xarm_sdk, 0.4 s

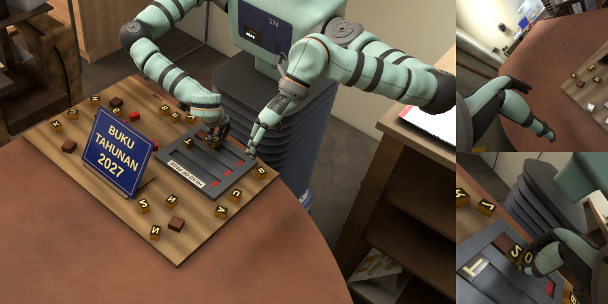R 328 28 797, 10 -3 -99, -99 0 -10, 25, tips 13 20 104, 18 57 106, 4 58 105. L 485 279 1070, 0 0 -100, -100 0 0, 81, tips 13 10 103, 18 -89 104, 3 -90 105. Base. Camera 1137 648 1771, -58 -41 -71, -64 76 9
right.set_servo_cartesian([327.9, 27.6, 796.6, -174.0, -1.5, -90.4])
right.set_gripper_position(265)
right.move_thumb(13.2, 20.1, 104.5)
right.move_index(17.7, 57.5, 105.7)
right.move_middle(3.8, 58.3, 104.9)
left.set_servo_cartesian([485.2, 279.2, 1069.7, 179.9, -0.1, -89.9])
left.set_gripper_position(850)
left.move_thumb(12.7, 10.3, 103.3)
left.move_index(17.8, -89.0, 104.3)
left.move_middle(3.4, -89.5, 105.2)
base.move(0.0, 0.0, 0.0)

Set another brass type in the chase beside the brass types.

right.set_servo_cartesian([329.2, 25.8, 790.6, -178.7, -1.7, -90.6])
right.set_gripper_position(109)
right.move_thumb(13.9, 34.2, 101.0)
right.move_index(17.1, 47.7, 102.4)
right.move_middle(4.0, 53.6, 103.4)
left.set_servo_cartesian([485.0, 279.0, 1069.8, 179.9, 0.0, -89.9])
